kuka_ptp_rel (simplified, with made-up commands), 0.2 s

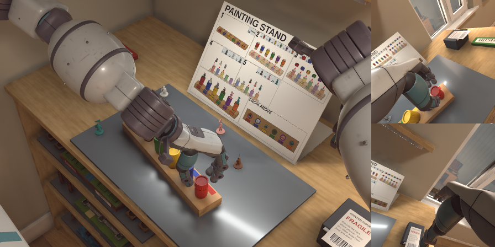R joints 105 55 -92 115 54 -74 72, 704 -207 401, 12 1 -99, 99 -10 12, 119, tips 21 -14 152, 30 130 154, 6 130 155. L joints 88 45 -108 123 32 -61 80, 556 61 110, -2 -1 -100, -95 30 1, 38, tips 21 -29 153, 34 -87 154, 9 -86 154. Torso joints 561. Camera 55 -473 997, 46 55 -70, 76 -64 0

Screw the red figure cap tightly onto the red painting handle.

R: PTP_REL {A1 -0.03, A2 0.01, A3 -0.02, A4 0.06, A5 -0.02, A6 -0.02, A7 0.05}
L: PTP_REL {A1 -4.05, A2 -5.12, A3 4.46, A4 -0.78, A5 0.96, A6 -19.61, A7 19.12}
L: GRIP(37.4)
